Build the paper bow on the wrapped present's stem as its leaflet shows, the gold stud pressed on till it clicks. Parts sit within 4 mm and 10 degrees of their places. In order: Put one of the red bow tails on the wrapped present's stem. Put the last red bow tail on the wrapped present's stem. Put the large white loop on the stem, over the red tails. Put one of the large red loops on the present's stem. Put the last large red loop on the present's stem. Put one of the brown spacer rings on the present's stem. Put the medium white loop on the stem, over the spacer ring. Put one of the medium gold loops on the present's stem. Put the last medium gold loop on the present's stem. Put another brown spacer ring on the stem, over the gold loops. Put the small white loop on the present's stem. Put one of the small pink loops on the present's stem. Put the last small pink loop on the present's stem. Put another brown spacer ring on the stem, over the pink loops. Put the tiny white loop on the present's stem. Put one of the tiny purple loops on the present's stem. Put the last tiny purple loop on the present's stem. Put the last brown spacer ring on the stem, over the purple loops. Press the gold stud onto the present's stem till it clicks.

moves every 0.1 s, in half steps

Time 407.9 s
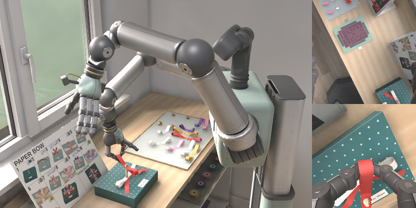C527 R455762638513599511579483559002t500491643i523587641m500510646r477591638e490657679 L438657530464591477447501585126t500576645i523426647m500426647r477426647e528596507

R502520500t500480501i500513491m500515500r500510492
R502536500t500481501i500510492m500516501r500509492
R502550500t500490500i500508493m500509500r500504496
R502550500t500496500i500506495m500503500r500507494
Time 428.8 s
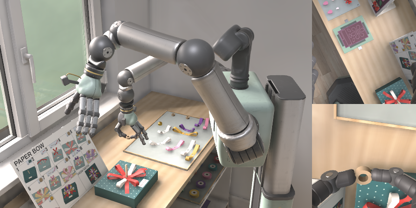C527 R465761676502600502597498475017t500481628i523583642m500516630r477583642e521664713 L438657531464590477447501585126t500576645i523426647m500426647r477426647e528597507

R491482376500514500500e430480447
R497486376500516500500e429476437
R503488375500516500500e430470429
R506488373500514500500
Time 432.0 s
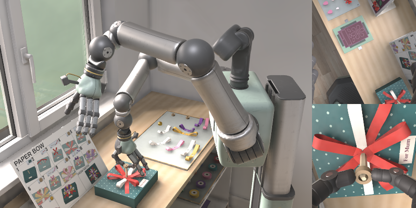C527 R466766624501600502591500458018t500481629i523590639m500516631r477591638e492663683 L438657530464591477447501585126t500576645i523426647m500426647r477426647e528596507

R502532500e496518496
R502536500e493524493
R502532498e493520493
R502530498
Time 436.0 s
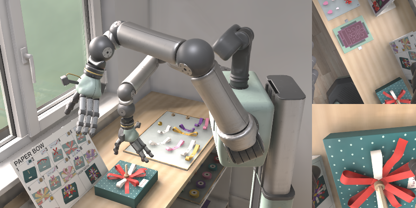C527 R468765645502600500590498457120t500430645i523602629m500568647r477601630e505662700 L438657530464591477447501585126t500576645i523426647m500426647r477426647e528596507

R512498539t500510500m500490500
R518498554498500500500t500508500m500490500
R523500564t500507500m500489500
R530502571498500500500t500506500m500489500
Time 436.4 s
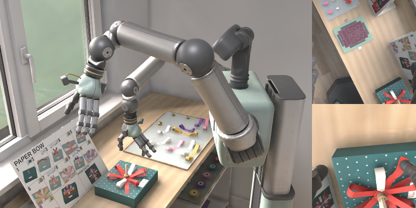C527 R471765654502600499590498457100t500440646i523602629m500557647r477601630e514663708 L438657530464591477447501585126t500576645i523426647m500426647r477426647e528596507

R536502575496502500500t500506499m500489499e567506545
R542502574496502498500t500507499m500489499
R546504571496500498500t500508499m500489500
R552506569t500508500m500489501
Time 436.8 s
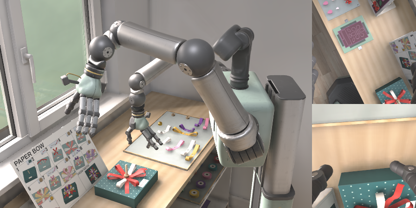C527 R480766672503600495590495457077t500448645i523602629m500542646r477601630e531665719 L438657531464591477447501585126t500576645i523426647m500426647r477426647e528597507

R553506563498502498500t500509500m500488500
R559506562496502498500t500509500m500488500
R563506560t500509500m500495500
R566506553498502498500t500509500m500495500
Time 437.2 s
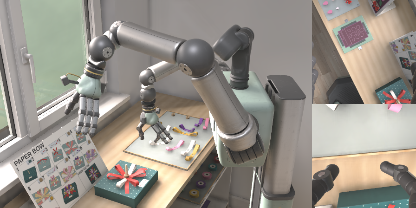C527 R491767684504600492590493456057t500456645i523602629m500530647r477601630e550671725 L438657531464591477447501585126t500576645i523426647m500426647r477426647e527597507

R568506549496502498500t500510500m500497500
R569506545t500511500
R573508544498502498500t500501500e585514503
R575508540498502498500t500505499i500499501m500489498r500500499e580502497
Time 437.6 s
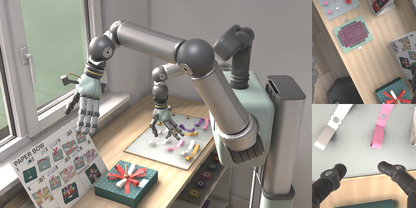C527 R507769696504599489589491456042t500467645i523602629m500527647r477601630e570677727 L438657531464591477447501585126t500576645i523426647m500426647r477426647e527597507

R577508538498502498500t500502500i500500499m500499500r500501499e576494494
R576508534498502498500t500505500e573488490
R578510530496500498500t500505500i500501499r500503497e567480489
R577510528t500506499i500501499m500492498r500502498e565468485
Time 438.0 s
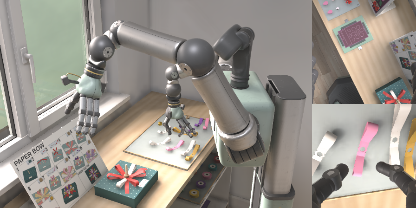C527 R524772704506599486589488455037t500470645i523599632m500525646r477600632e588674724 L438657531464591477447501585126t500576645i523426647m500426647r477426647e527596507

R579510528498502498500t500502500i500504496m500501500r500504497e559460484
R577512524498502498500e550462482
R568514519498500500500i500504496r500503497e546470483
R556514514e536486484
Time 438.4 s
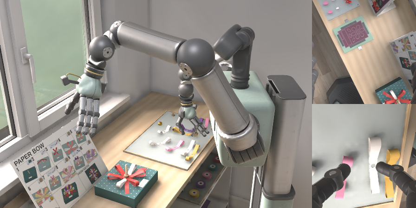C527 R539775709507598484588486455034t500472645i523599632m500524646r477602630e600666720 L439657531464591477447501585126t500576645i523426647m500426647r477426647e527596507

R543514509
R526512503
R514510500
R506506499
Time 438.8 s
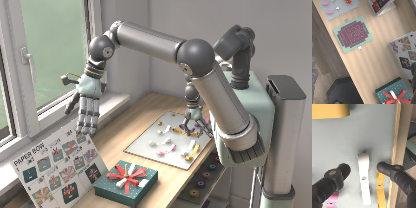C527 R547778711507598483588486455036t500472645i523599632m500525646r477603629e603665719 L438657531464590477447501585126t500576645i523426647m500426647r477426647e527597507

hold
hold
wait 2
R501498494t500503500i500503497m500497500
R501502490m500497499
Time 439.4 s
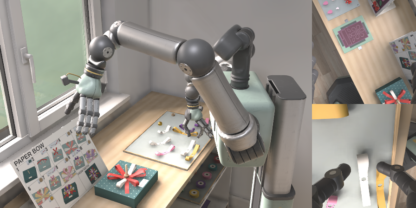C527 R547779710507598483588486455034t500473645i523599633m500524646r477603629e603665719 L438657531464590477447501585126t500576645i523426647m500426647r477426647e527597507

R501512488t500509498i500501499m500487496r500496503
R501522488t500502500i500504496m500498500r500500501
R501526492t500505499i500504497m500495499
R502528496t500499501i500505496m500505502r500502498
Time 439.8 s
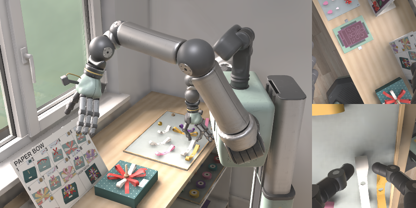C527 R547784708507598483588486455023t500478644i523599632m500518645r477602630e601666720 L438657531464591477447501585126t500576645i523426647m500426647r477426647e527597507

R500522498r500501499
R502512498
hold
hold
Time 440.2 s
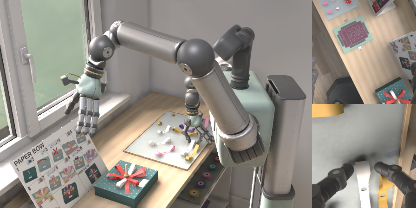C527 R547787708507598483588486455028t500477645i523601630m500522646r477602629e599667721 L438657531464590477447501585126t500576645i523426647m500426647r477426647e527597507

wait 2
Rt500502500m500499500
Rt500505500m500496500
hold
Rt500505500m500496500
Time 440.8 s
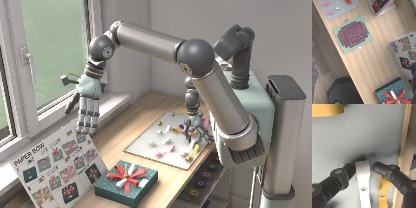C527 R547787708507598483588486455021t500480645i523601630m500519646r477602629e599667721 L438657531464590477447501585126t500576645i523426647m500426647r477426647e527597507

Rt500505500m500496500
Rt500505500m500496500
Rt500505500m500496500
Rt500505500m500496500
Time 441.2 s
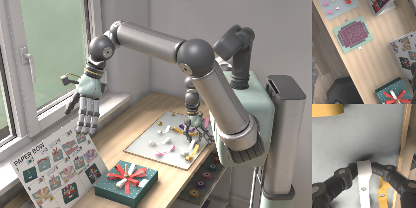C527 R547786708507598483588486455011t500486645i523601630m500515646r477602629e599667721 L438657531464590477447501585126t500576645i523426647m500426647r477426647e527597507

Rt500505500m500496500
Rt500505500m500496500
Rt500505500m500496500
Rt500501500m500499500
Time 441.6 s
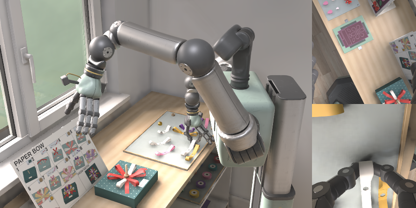C527 R547786708507598483588486455005t500490645i523601630m500512647r477602629e599667721 L438657531464590477447501585126t500576645i523426647m500426647r477426647e527597507

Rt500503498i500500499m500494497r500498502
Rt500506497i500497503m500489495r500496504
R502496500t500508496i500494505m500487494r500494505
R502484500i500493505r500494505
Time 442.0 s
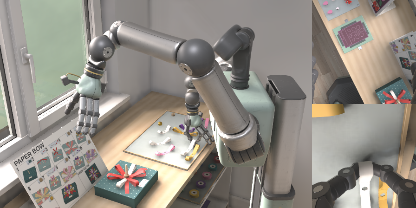C527 R547786708507598483588486455003t500490645i523598633m500511646r477599632e599667721 L438657531464590477447501585126t500576645i523426647m500426647r477426647e527597507

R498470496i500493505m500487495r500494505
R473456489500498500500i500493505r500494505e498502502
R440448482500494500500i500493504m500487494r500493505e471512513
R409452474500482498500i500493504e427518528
